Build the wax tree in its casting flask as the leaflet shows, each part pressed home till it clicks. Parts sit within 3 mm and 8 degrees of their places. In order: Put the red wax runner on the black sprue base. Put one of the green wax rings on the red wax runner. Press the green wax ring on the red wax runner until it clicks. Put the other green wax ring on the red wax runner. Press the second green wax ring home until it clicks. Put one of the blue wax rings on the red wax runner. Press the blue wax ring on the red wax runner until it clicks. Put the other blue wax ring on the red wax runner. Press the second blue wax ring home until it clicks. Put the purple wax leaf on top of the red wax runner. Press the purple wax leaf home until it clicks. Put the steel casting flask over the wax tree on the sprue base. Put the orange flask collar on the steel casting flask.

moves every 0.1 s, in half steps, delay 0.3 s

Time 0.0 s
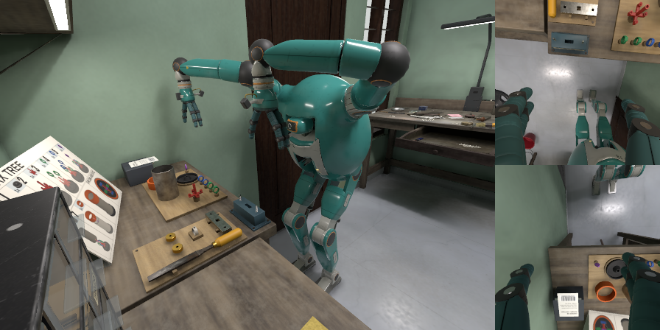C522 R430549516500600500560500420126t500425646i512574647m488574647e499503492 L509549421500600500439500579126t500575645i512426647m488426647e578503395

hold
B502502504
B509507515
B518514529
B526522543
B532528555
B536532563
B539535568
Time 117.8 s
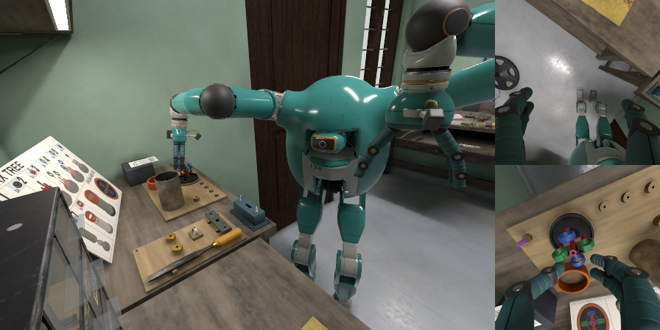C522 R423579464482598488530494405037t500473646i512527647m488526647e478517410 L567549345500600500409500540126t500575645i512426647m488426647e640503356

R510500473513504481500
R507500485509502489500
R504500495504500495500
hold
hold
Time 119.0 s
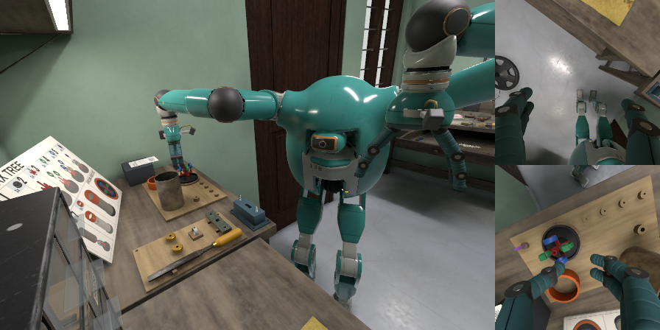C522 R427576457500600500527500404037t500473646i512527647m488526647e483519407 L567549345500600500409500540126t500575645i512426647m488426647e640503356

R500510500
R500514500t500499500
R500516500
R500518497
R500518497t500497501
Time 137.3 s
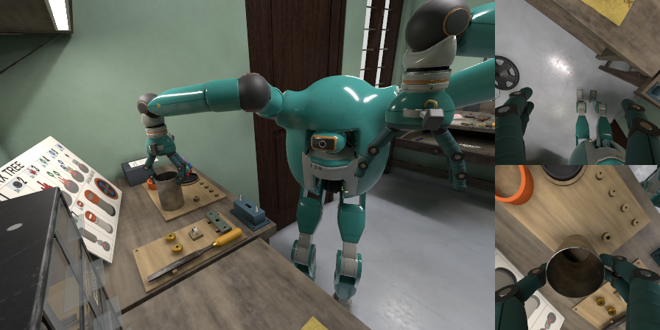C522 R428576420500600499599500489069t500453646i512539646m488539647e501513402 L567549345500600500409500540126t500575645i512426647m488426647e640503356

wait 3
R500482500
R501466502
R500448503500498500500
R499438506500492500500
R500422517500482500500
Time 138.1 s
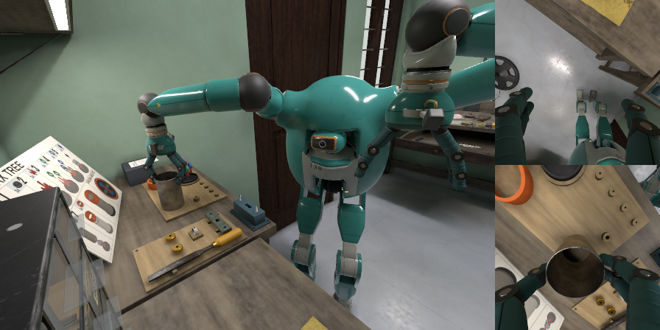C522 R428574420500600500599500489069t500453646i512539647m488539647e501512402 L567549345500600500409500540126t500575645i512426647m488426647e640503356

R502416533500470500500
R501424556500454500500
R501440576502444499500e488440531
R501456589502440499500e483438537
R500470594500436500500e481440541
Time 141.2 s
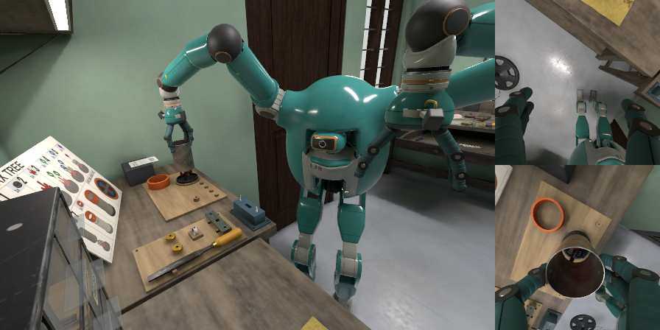C522 R429564468500600500542500591069t500453646i512539647m488539647e485482424 L567549345500600500409500540126t500575645i512426647m488426647e640503356

R502522499
R502510499
R500502500
hold
hold
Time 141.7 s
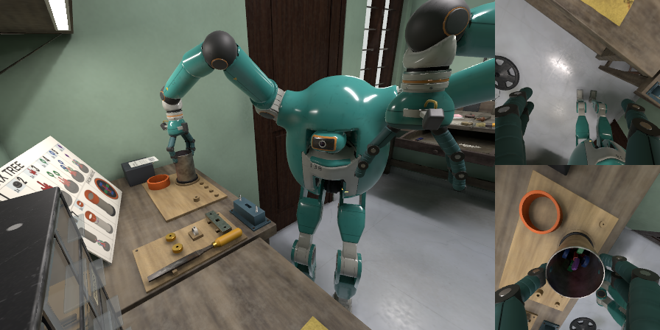C522 R429573468500600500542500591069t500453646i512539647m488539647e482486423 L567549345500600500409500540126t500575645i512426647m488426647e640503356

hold
R500502500t500529495i500477495m500478495
R500508500t500536492i500472493m500473494
R501514502t500537492i500471493m500472494
R501516502m500472494
R500522500
R500528500
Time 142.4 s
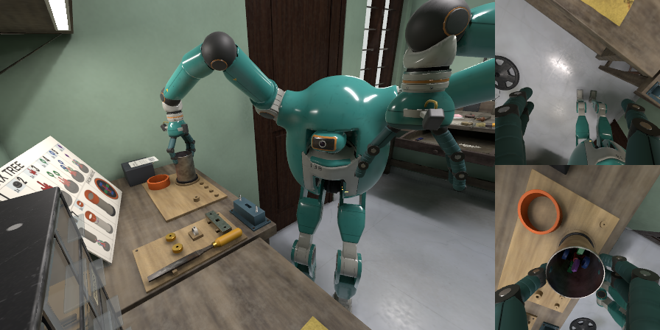C522 R428574468500600500542500591068t500454645i512538646m488539646e481486423 L567549345500600500409500540126t500575645i512426647m488426647e640503356

R500528500
R501528502
hold
R500528500
hold
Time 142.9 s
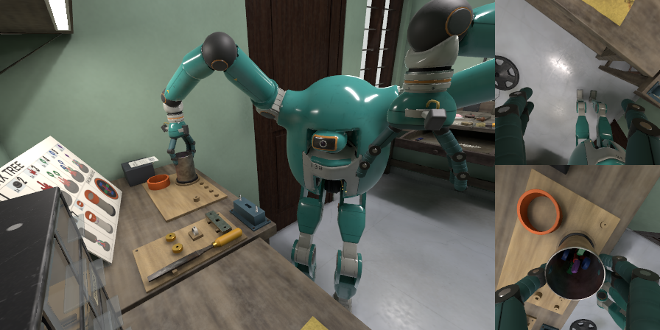C522 R429575468499600500542500591068t500453645i512538646m488538646e481487423 L568549345500600500409500540126t500575645i512426647m488426647e640503356

hold
R500516500500500500500t500519498i500486498m500486498
R500502500t500500501i500499500m500499500
R500500500t500499500i500501500m500501500
R500498500t500498500i500502500m500502500
R500486500t500497500i500503500m500503500
R499470498t500493500i500511500m500511500
R496454498t500484500i500519501m500519501
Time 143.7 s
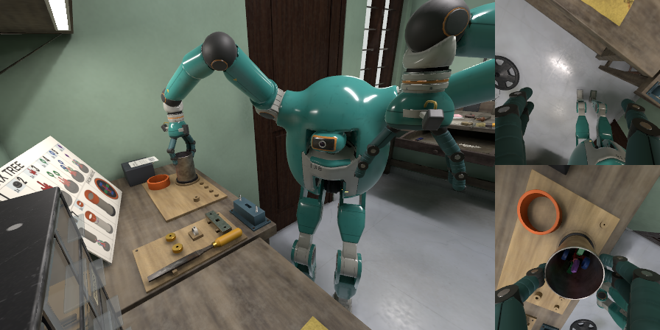C522 R429574468499600500542500591072t500451645i512539646m488540646e481486423 L567549345500600500409500540126t500575645i512426647m488426647e640503356

R488444497t500488500i500518501m500518501
R460450490t500495500
R433466482
R416496480
R412526478499500498500
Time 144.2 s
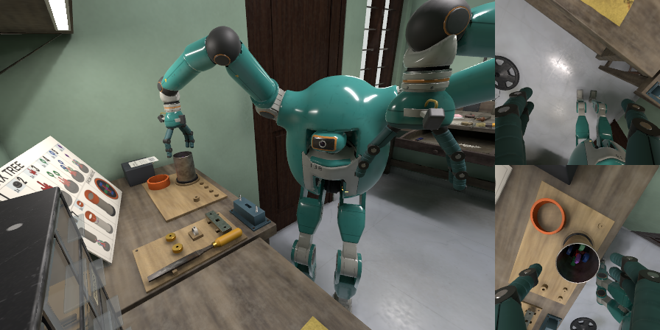C522 R426564467499600500542500591104t500437645i512558647m488558647e484483423 L567549345500600500409500540126t500575645i512426647m488426647e640503356

R426550480
R445564486
R464568492
R479564495
R492556499
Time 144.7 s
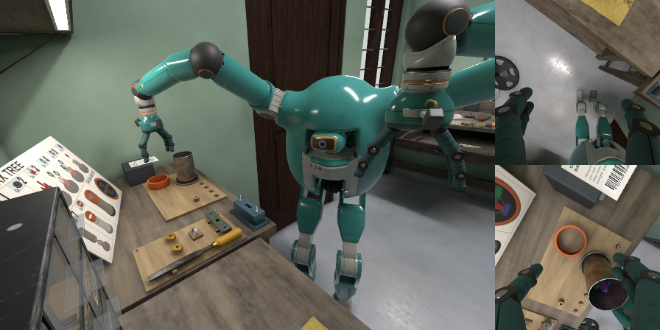C522 R406568462500600500542500591104t500439646i512560647m488560647e471491427 L567549345500600500409500540126t500575645i512426647m488426647e640503356

R497546500
R500534500500500500500
R500526500
R500514500
hold
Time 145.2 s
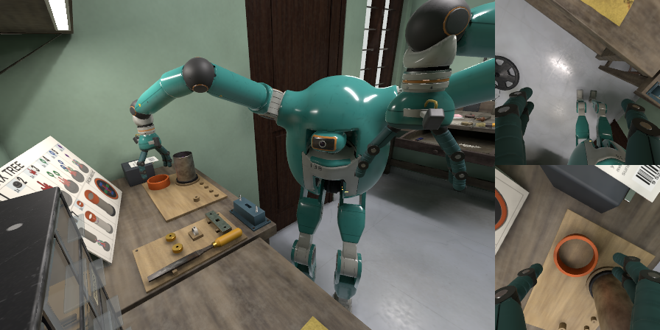C522 R401583461500600500542500591104t500439646i512560647m488560647e464500428 L567549345500600500409500540126t500575645i512426647m488426647e640503356

hold
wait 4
R500518500t500511500i500493500m500493500
R498536501500498500500t500514500i500489500m500489500
R498538501
R500530500i500489500m500489500
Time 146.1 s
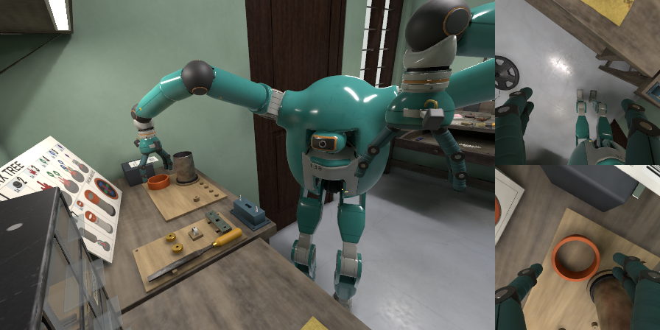C522 R402586461500600500542500591104t500439646i512560647m488560647e464501428 L567549345500600500409500540126t500575645i512426647m488426647e640503356

R500518500t500491500i500489500m500489500
Rt500493501i500500499m500500499
Rt500500501i500499500m500499500
Rt500513500i500492499m500492499
Rt500517499i500489499m500489499
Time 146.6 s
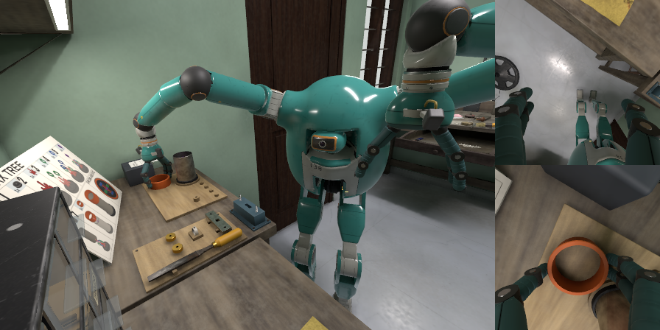C522 R401594461500600500541500591080t500450646i512547647m488547647e461505428 L567549345500600500409500540126t500575645i512426647m488426647e640503356

Rt500514498i500488499m500489499
Rt500514499i500489500m500489500
Rt500512499i500489499m500489499
Rt500512499i500488499m500489499
Rt500512499i500489499m500489499
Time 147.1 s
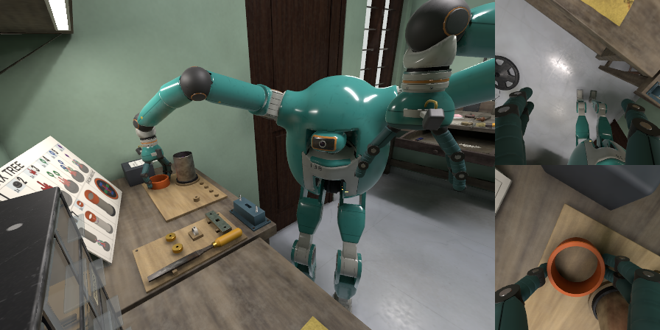C522 R401594461500600500541500591071t500453646i512542646m488541646e461505428 L567549345500600500409500540126t500575645i512426647m488426647e640503356

Rt500509499i500492499m500492499
Rt500505500i500495500m500496500
Rt500502500i500498500m500498500
R500492500t500501500i500499500m500499500
R500476500t500501500i500499500m500500501
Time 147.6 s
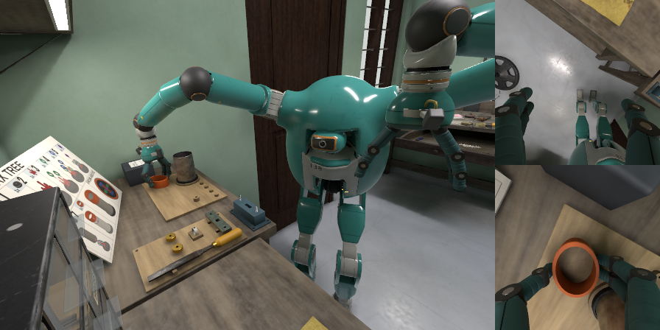C522 R401594461500600500541500591056t500460645i512534646m488534646e461505428 L567549345500600500409500540126t500575645i512426647m488426647e640503356

R502460499t500501500i500499500
R502444499t500501500i500499500
R504428502t500501500i500499500m500499499
R510416503t500501500i500499500
R521410505t500501500i500499500m500499499
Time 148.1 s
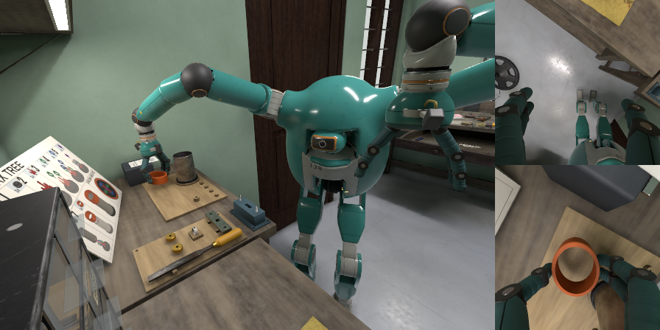C522 R401589461500600500541500591060t500458646i512535647m488535647e463503428 L567549345500600500409500540126t500575645i512426647m488426647e640503356

R536412508
R554426513m500499500
R569446516
R573468518
R567486518i500499500
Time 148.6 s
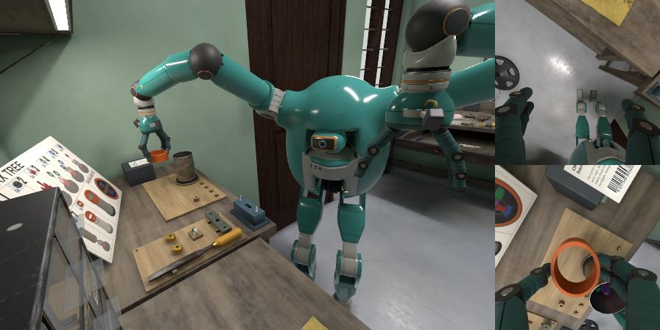C522 R407565462499600500541500591063t500456646i512536647m488536646e470491428 L567549345500600500409500540126t500575645i512426647m488426647e640503356

R559498516t500502500
R548506512
R534514510
R516518505502502499500
R506516501
